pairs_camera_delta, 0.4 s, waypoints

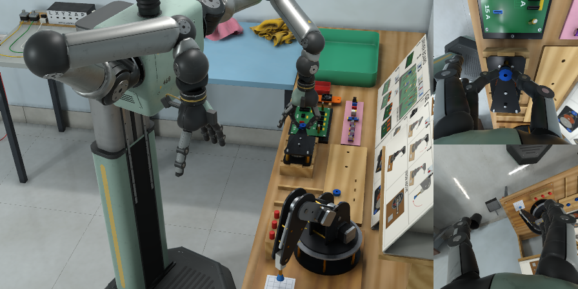R -46 21 1533, 4 82 57, 54 -50 68, 126, tips 0 -75 145, 23 74 147, 0 74 147, -23 74 147. L 304 -72 2267, 1 82 57, 96 16 -25, 19, tips 0 19 145, 23 -79 145, 0 -18 146, -23 -78 145. Camera 1353, -4 -82 -57

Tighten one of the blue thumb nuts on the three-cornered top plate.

R: position x=+0 y=+0 z=+0 index index_x=+0 index_y=+0 index_z=+0 middle middle_x=+0 middle_y=+0 middle_z=+0 | L: position x=+1 y=+0 z=+0 rotation rx=+2.4 ry=+42.0 rz=+28.5 grip=-15 thumb thumb_x=+0 thumb_y=-15 thumb_z=-6 index index_x=+0 index_y=+0 index_z=+0 middle middle_x=+0 middle_y=+24 middle_z=-10 ring ring_x=+0 ring_y=+0 ring_z=+0
